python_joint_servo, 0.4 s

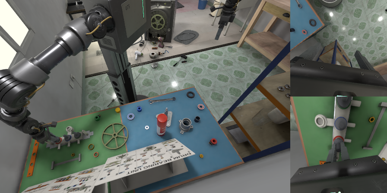R joints 20 89 -147 78 37 9 -148, -77 -723 82, 0 1 -100, 91 -42 0, 14. L joints 118 31 -121 93 -72 22 149, 563 288 384, 0 0 -100, 0 100 0, 110. Torso joints 940. Base. Camera 589 -645 852, -34 48 -81, 86 50 -6
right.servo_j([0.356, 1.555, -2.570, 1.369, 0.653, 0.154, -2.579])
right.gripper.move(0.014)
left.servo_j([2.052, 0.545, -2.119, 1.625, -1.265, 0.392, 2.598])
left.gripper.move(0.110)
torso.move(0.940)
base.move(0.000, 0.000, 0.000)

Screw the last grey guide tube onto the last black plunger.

right.servo_j([0.326, 1.514, -2.580, 1.337, 0.689, 0.134, -2.541])
right.gripper.move(0.000)
